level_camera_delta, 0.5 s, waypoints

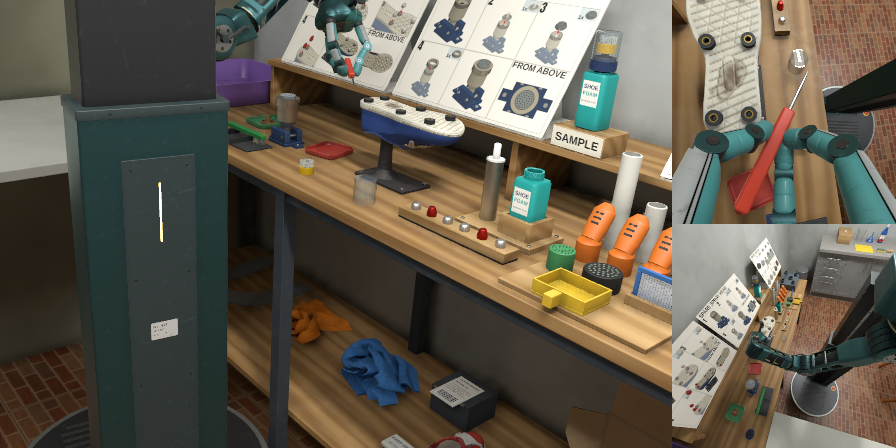R 37 282 1530, 19 86 -47, -98 16 -10, 6, tips 0 -20 154, 6 4 149, -5 3 149. Base. Camera 504, 2 38 93, 100 -6 0

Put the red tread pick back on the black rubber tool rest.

R355536590505469496498t500526486i483490487m517490487 B500500500
